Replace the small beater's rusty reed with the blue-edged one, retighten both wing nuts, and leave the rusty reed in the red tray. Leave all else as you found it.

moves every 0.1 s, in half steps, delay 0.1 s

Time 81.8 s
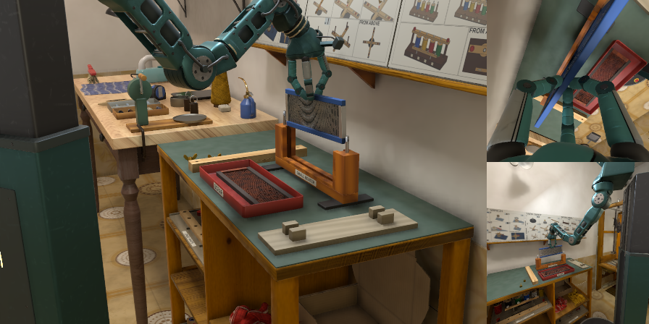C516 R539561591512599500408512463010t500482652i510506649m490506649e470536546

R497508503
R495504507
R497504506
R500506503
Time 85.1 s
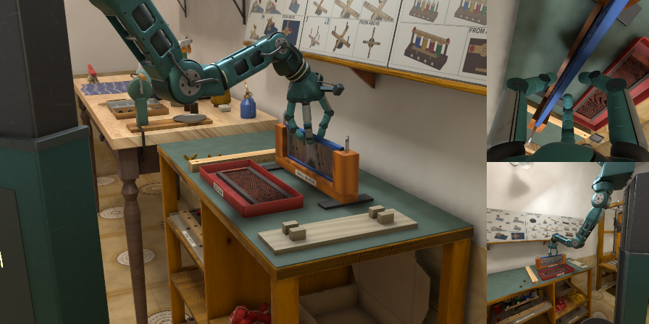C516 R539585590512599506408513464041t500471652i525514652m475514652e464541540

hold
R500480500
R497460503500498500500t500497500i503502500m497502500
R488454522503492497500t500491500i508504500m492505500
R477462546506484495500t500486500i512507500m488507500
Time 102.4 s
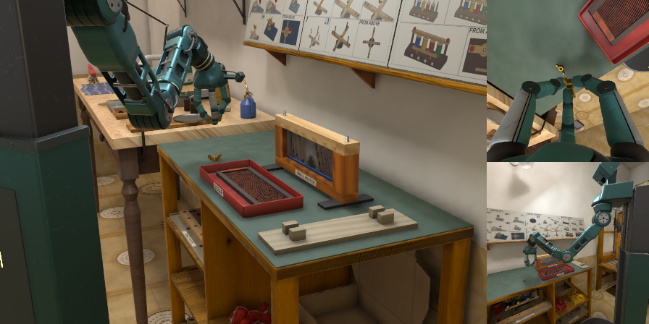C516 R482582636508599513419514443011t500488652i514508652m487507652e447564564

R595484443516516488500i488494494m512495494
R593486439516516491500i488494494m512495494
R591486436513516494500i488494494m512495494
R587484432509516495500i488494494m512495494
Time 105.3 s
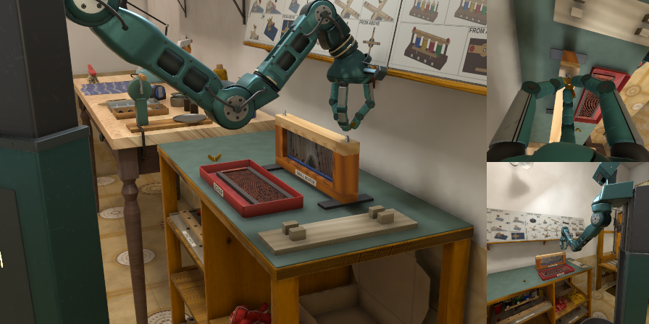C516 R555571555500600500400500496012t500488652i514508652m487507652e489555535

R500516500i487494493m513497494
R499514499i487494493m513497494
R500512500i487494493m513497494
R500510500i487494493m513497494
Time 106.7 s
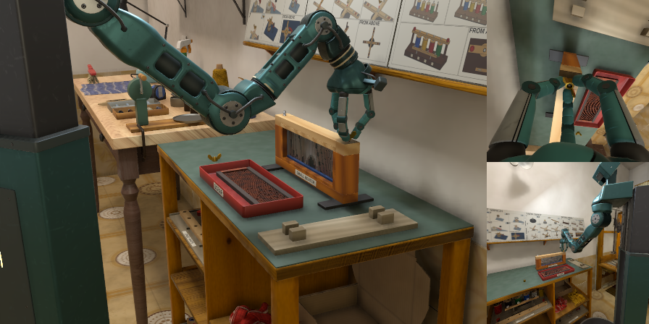C516 R555575555500600500400500496015t500486653i516509653m486508653e488556535

Rt500490500i508504500m492505500
Rt500487500i510506500m489506500
R500500500i507504500m492505500
Rt500494500
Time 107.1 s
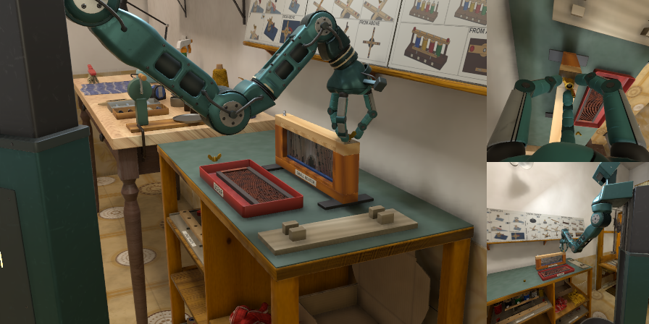C516 R555576555500600500400500496034t500475652i523513652m478513652e488556535

hold
hold
R500488500
R499468501
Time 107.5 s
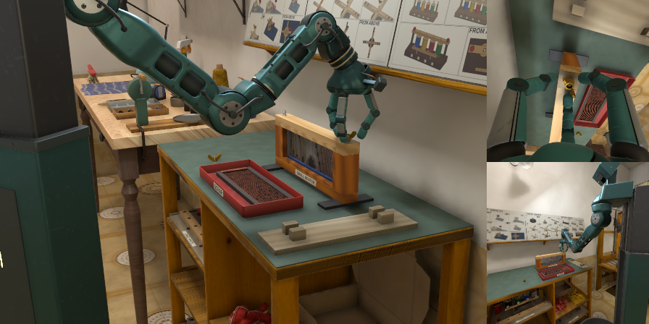C516 R555574555500600500400500496040t500472653i524514652m476514653e488556535

R492462518503496497500t500498500i502501500m498501500
R477474546506492492500
R461488573508488488500
R452500590511484485500
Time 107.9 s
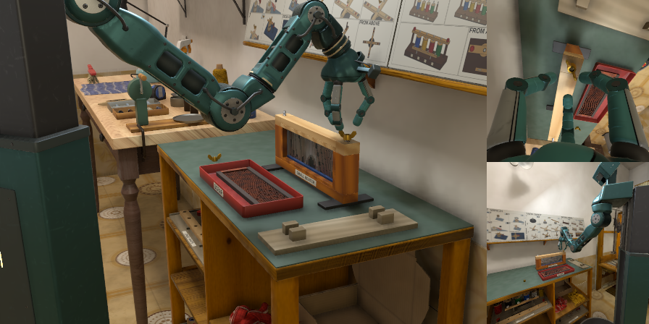C516 R550569566507600505401507490044t500470653i526515652m474515653e486557539

R447506597512482484500
R446506598514482482500
R447506597514482482500
R447506597512482484500
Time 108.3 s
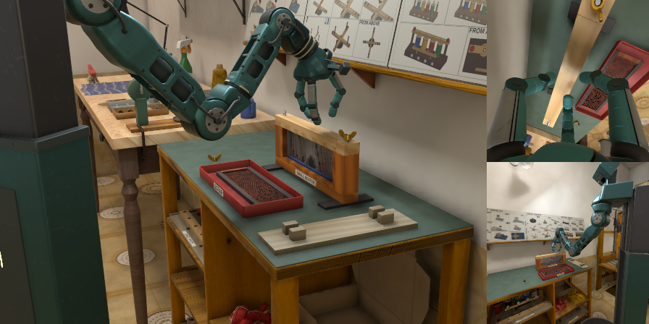C516 R539570588518597516405522478044t500470653i526515652m474515653e474563545

R445506597509482486500
R440506595509482489500
R436506591506482492500
R431506587502482496500
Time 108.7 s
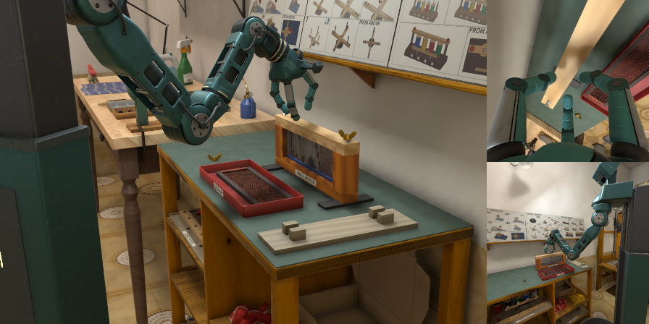C516 R528571606523595523410530468044t500470653i526515652m474515653e465566551

R425506582496480501500
R421506580493480504500
R419506574488482508500
R413504568484482512500
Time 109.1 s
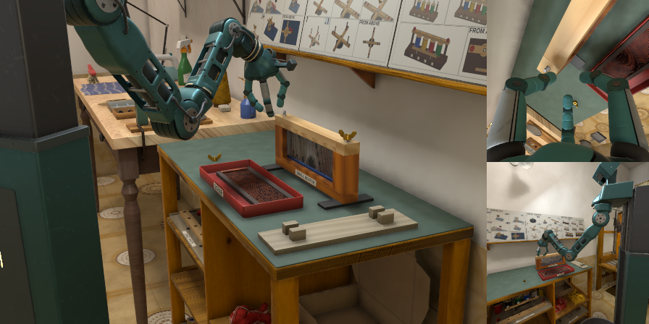C516 R508573625516597519415524452044t500470653i526515652m474515653e458563560

R411506565482482513500
R409508564481482515500
R414518563481482515500
R419536560482482513500
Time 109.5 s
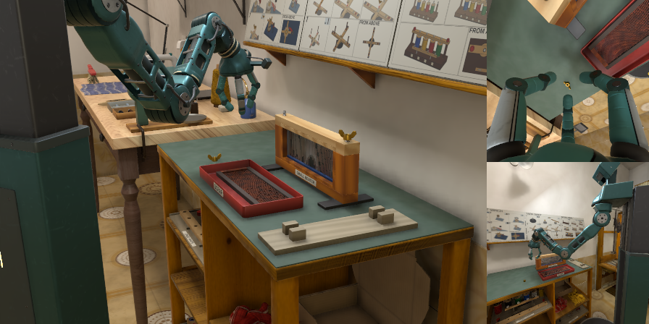C516 R489576638505600506421507439044t500470653i526515652m474515653e453556571

R430558553485484511500
R444578546491488505500
R462592535497490503500
R475596526500494503500
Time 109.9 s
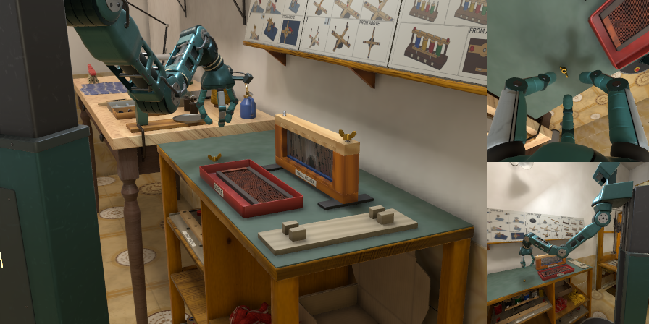C516 R479591646501600500426500432044t500470653i526515652m474515653e447554575

R482586519501496501500
R488564514
R494538508501498499500
R498516504
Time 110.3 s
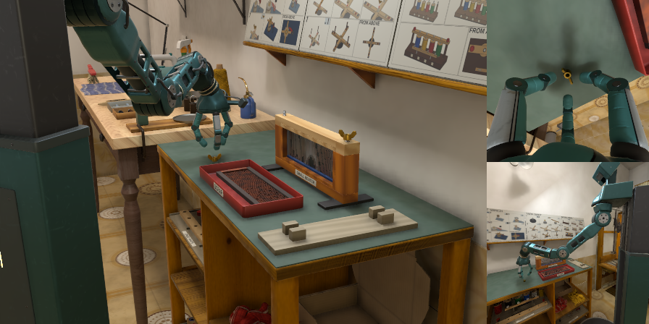C516 R476605650500600499428500431044t500470653i526515652m474515653e446555574

hold
hold
hold
hold
R501516499
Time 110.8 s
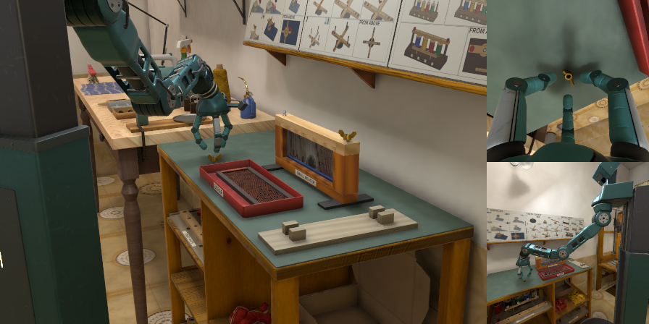C516 R476606650500600500428500431044t500470653i526515652m474515653e446555574

R501534499t500503500i498499500m503498500
R501540499t500509500i493496500m507496500
R500534500t500512500i490494500m511494500
R500522500t500512500i490494500m511494500
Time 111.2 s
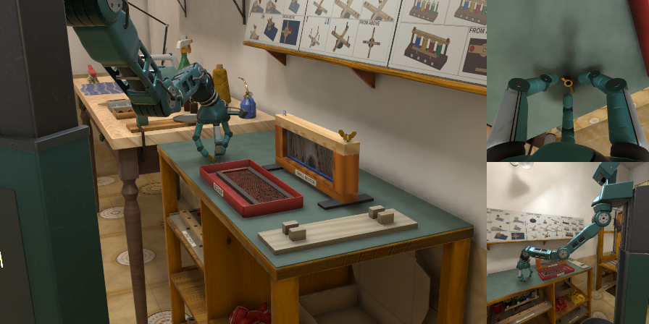C516 R476614650500600500428500431027t500479653i520511652m481511653e446555574

Rt500512500i490494500m511494500
R500502500500498500500t500505500i491495500m505497500
Rt500506500i496498500m505497500
R501502499t500502499i497498498m504498498
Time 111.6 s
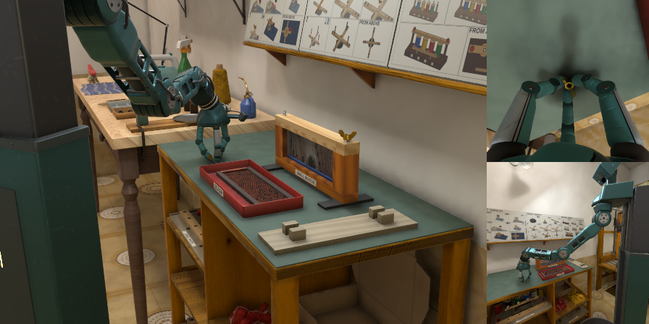C516 R476614650500600500429500430014t500486653i514508654m486508654e446555574

Rt500506497i493496496m508495496
Rt500508495i489493493m512493493
Rt500509495i488493493m512493493
Ri488493493
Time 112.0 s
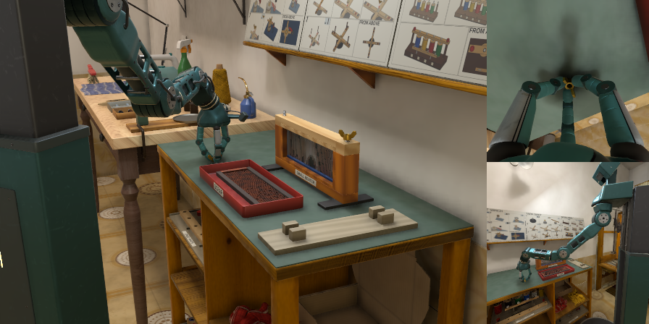C516 R476614650500600500429500430011t500488652i514508653m488507653e446556574

hold
hold
R500484500t500507497
R501464499
R509446498501502501500
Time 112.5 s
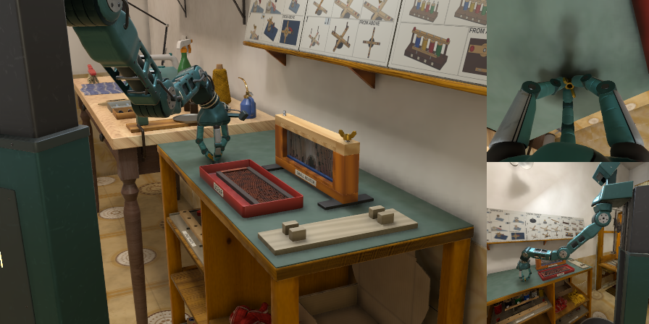C516 R476611650500600500429500430011t500488652i514508652m488507652e446556574

R519434494503506500500
R540426488507508496500
R562422482515512492500
R579430480523514490500
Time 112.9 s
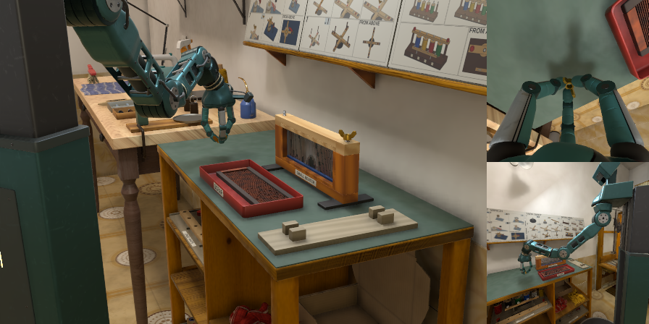C516 R484595647503600506425506435011t500488652i514508652m488507652e449557572

R587438477526516487500
R592442473520518490500
R592442467510518496500
R590442462498518504500
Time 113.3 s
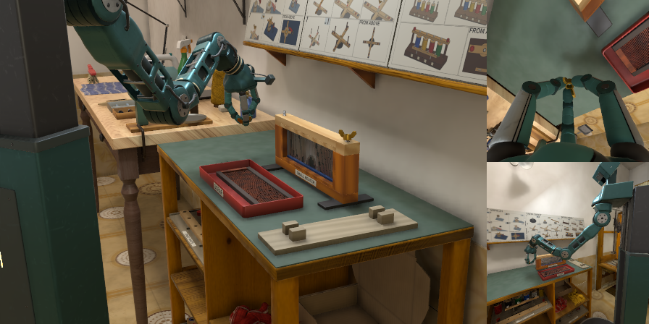C516 R504582642511597520418520447011t500488652i514508652m488507652e456558568

R584444456487518509500
R581446453480518513500
R574452454478516515500
R556462463481512512500m512495494
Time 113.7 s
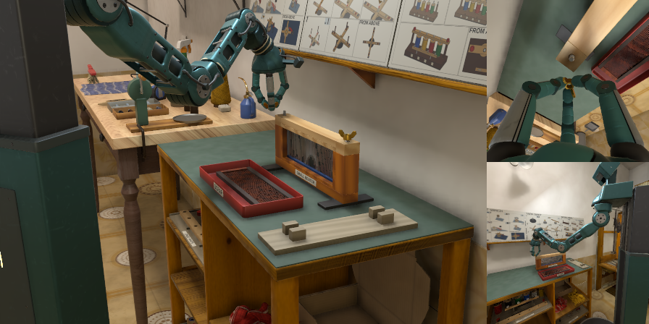C516 R521571631504600507410506456011t500488652i514508652m488507652e470545572

R538472473485508508500m512495494
R518486487493504504500m512495494
R506494495m512495494
Rm512495494
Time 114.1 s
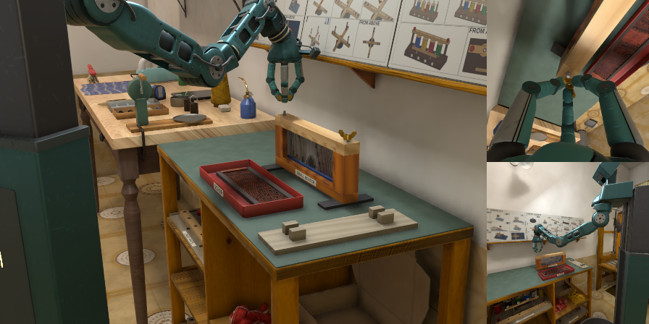C516 R526567627500600500409500459011t500488652i514508652m488507652e474539573

R499500501m512495494
Rm512495494
Rm512495494
Rm512495494
R499502501m512495494
Rm512495494
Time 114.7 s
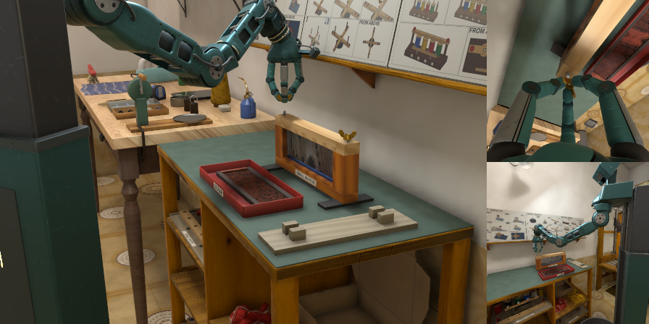C516 R526567628500600500409500459011t500488652i514508652m488507652e474539573

Rm512495494
Ri487494494m512495494
Ri487494494m512496494
R501506501i487494494m512496494
R501518501i487494493m512496494
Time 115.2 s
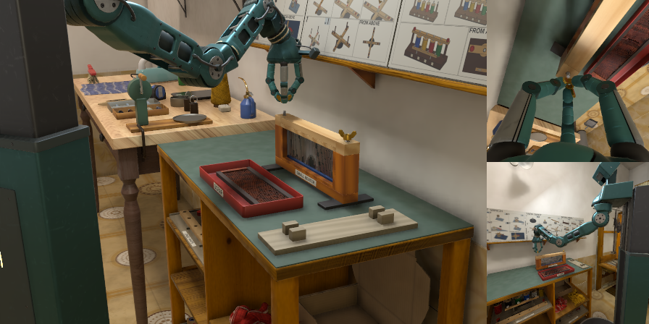C516 R526568628500600500409500459011t500488652i514508653m488507652e474539573

R501524501i487494493m513496494
R501522501i487494493m513496494
R500518500i487494493m513496494
R500516500i487494493m513496494
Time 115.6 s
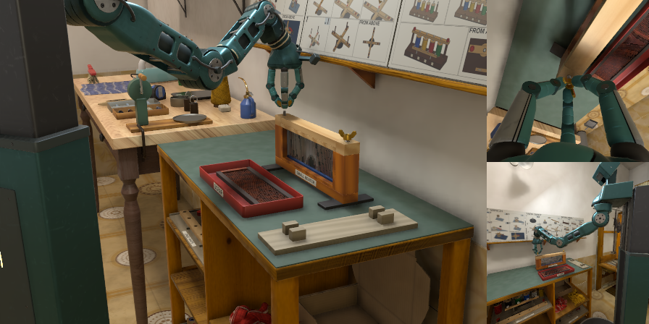C516 R526572628500600500409500459011t500488652i514508652m488507652e474541572

R500512500i487494493m513496494
R500512500i487494494m513496494
R500510500i487494494m513496494
Ri487494493m513496494
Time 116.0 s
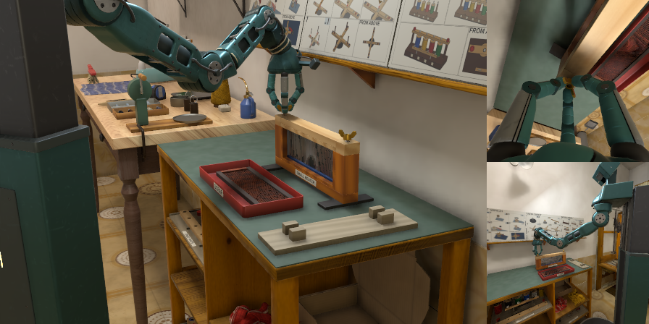C516 R526575628500600500409500459011t500488652i514508653m488507653e473542572

R500500500i487494493m513496494
Ri487494493m513496494
Ri487494493m513496494
Rt500506497i487494493m513496494
Ri487494493m513496494
Ri487494493m513496494
Ri487494493m513496494
Ri487494493m513496494
Ri487494493m513496493
Ri487494493m513496493
Rt500505498i490496495m510497495
Rt500502500i497498499m503499499
Rt500499500i501500500m499500500
Rt500499500m499501500
Rt500498500i501501500m498501500
Rt500497500i502501500m498501500
Rt500493500i505503500m495503500
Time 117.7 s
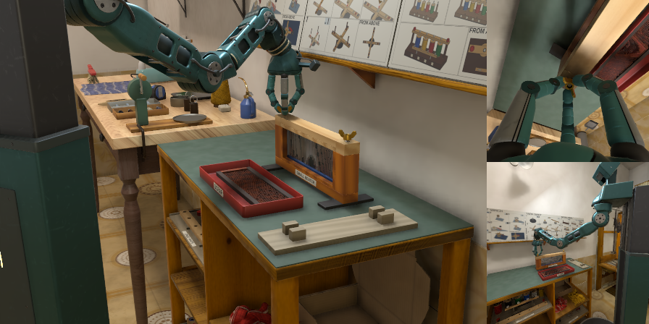C516 R526575628500600500409500459018t500485653i516509653m485509653e473542572

Rt500488500i509505500m491505500
Rt500488500m491505500
hold
hold
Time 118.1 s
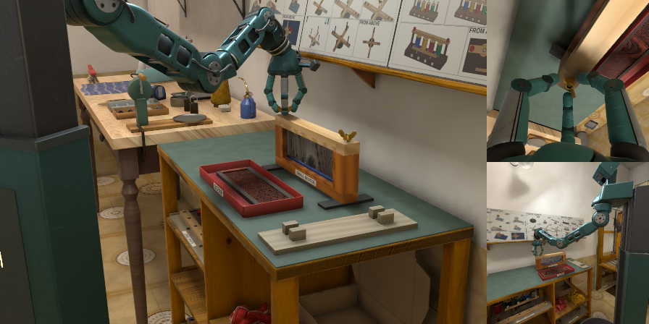C516 R526575628500600500409500459038t500473653i524514653m477513653e473542572

hold
R500496500
R500482500
R499466499500500497500
R493464501508502482500
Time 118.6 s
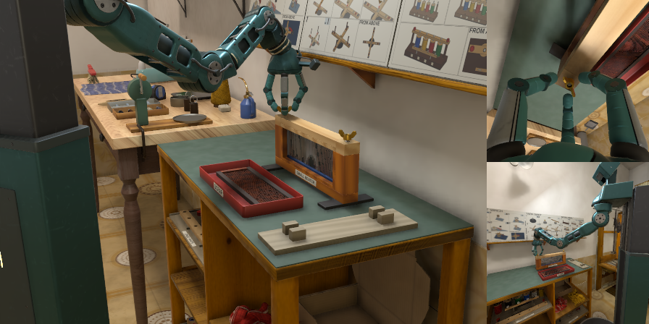C516 R526573628500600500409500459040t500472653i525514653m476514653e473541572

R484472504514504465500
R479484503519504456500
R477492502521504451500
R480498502519502456500
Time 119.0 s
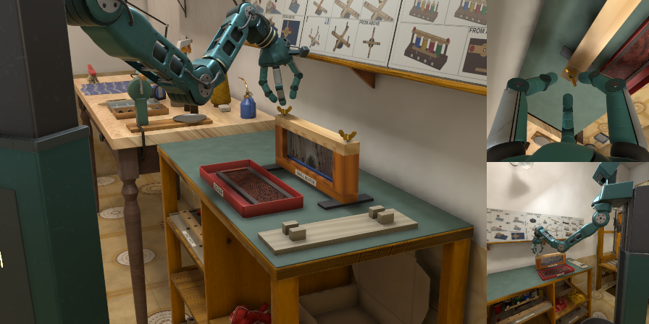C516 R523567629531594513413533464040t500472653i525514653m476514653e462555568

R486498502514502465500
R493500501508502479500
hold
hold
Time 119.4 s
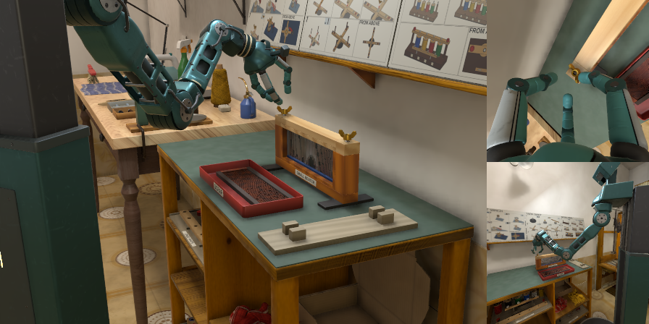C516 R522567629546587519420550468040t500472653i525514653m476514653e455562564

R500500500
hold
Rt500505501i498499502m501499502
Rt500528500i500500506m504498504
Rt500549492i493496507m505497508
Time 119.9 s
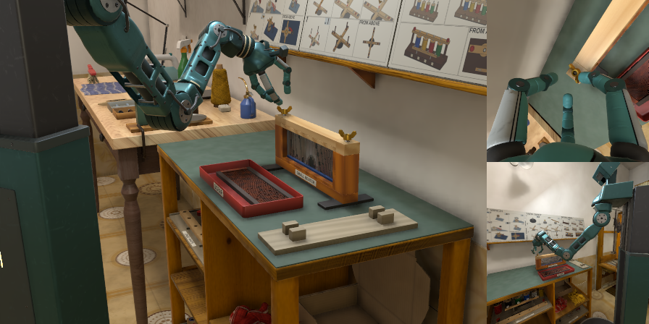C516 R522567630546587519420550468035t500479654i525514655m476514655e455561564

Rt500553483i492495506m508496507
Ri491495503m507496504
Rm505497501
Rt500507495m504498500
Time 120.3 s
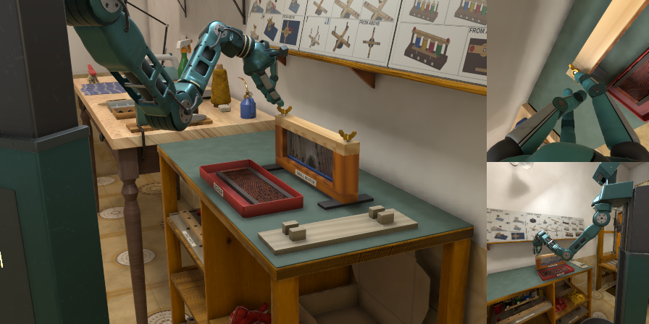C516 R522567630546587519420550468031t500531638i518510662m482510662e455561564

Rt500500501i496498496m504497497
Rt500487509i491495483m506496485
Rt500475514i496498466m503498466
Rt500473512i505503458m495503457
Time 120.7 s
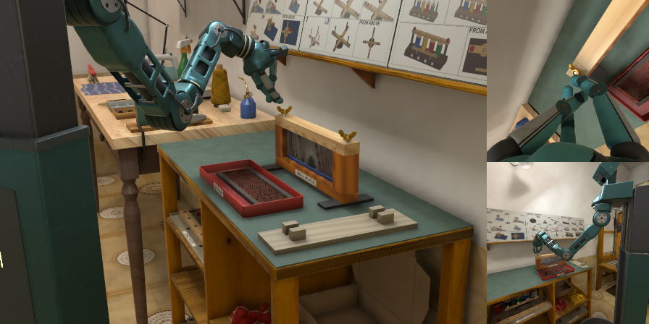C516 R522567630546587519419550468009t500522645i507504646m492505648e455561564

Rt500482507i510506468m491505466
Rt500482510i505503478
Rt500489506i503502495m497502495
Rt500494502i501501497m499501497
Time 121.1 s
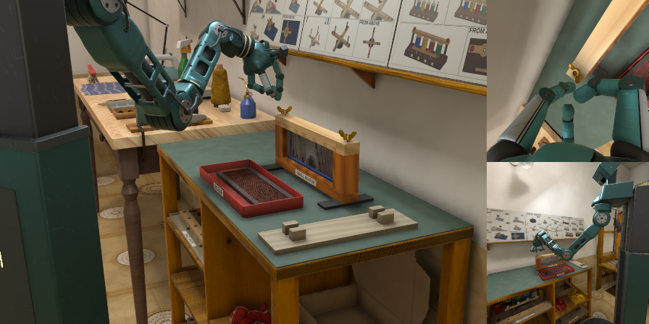C516 R522567630546587519419550468012t500505651i517510614m483510614e455561564

R500502497
R502506487
R503514476
R504520472
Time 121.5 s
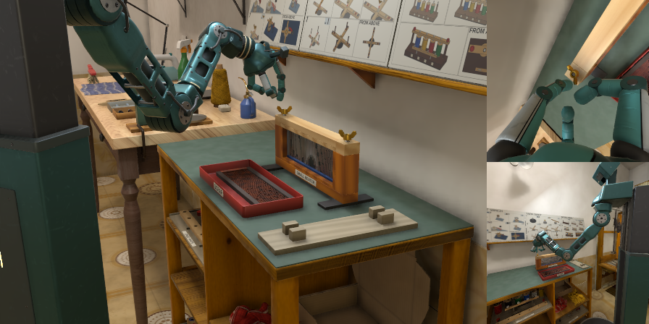C516 R522568627546587519419550468010t500500653i517510613m483510612e455563562

R503522473
R502524482
R499524493
R493516501
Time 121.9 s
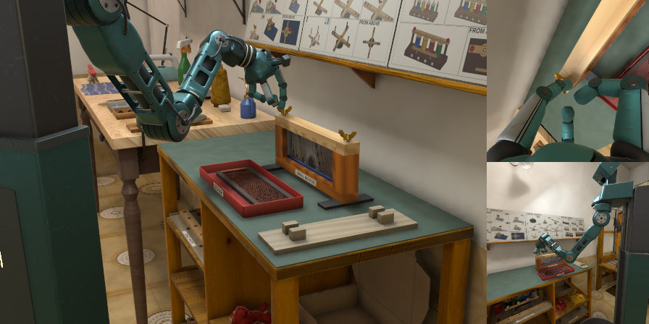C516 R522573623546587519420550468009t500500653i517510613m483510612e454567557

R487506509
R488500522
R493500534
R504500537
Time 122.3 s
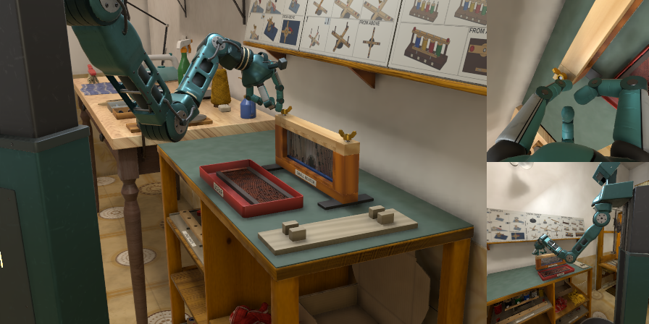C516 R520574628546587518419550468010t500501652i517510613m483510612e453565560

R512500537
R523500528
R532500514
R536500497t500497502
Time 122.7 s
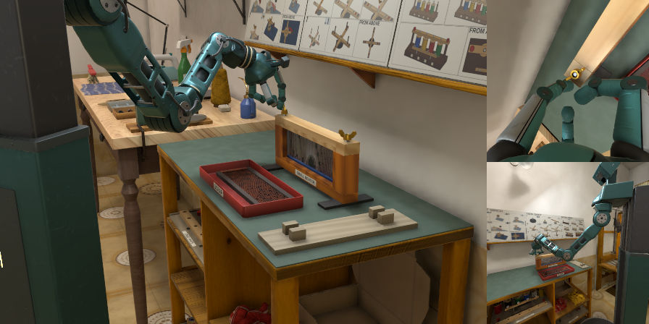C516 R525574633546587518419550468011t500502651i517510613m483510612e456561564

R533502483t500496502
R525502471
R514500462t500496502
R499500460
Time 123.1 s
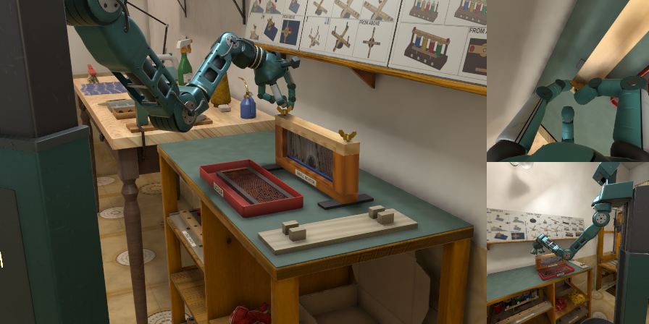C516 R529574628546587519420550468010t500499653i517510613m483510612e458563561

R488500463
R474502472t500501499
R468500486t500503498
R466500501t500505498
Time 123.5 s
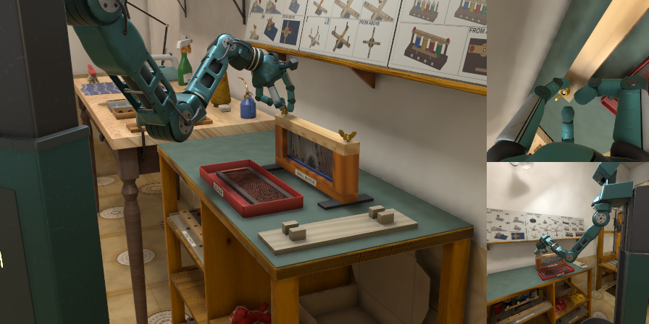C516 R525574622546587519420550468013t500495655i517510613m483510612e455567557

R468500516
R475500529t500506497
R483500537t500507497
R497500541t500506497
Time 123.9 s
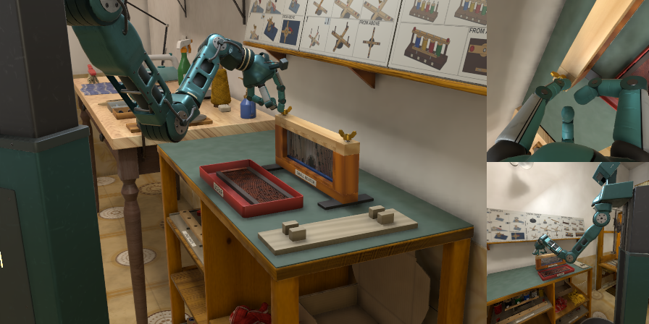C516 R520574626546587518419550468010t500500652i517510613m483510612e453566559

R512500540
R524502529
R533502516
R536500497t500497501
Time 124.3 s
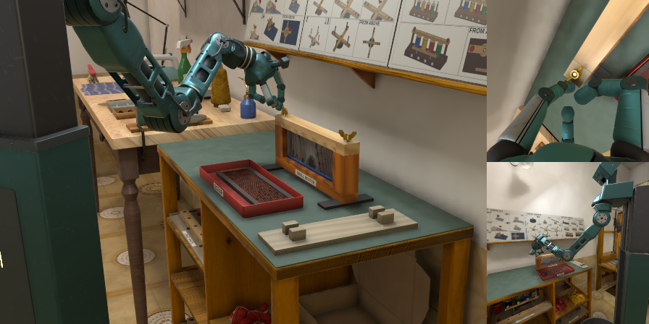C516 R524574633546587518419550468013t500506650i517510613m483510612e456561564

R532500484
R524500473t500495502
R514500462t500493503
R502500458t500493504
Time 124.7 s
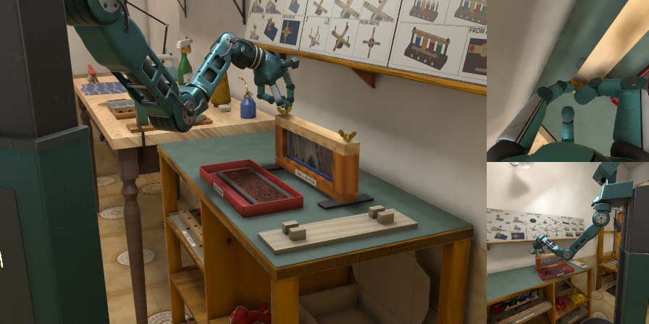C516 R529574628546587519420550468010t500501651i517510613m483510612e458563561

R492500459
R477502469
R467502484t500502499
R464500503t500504498
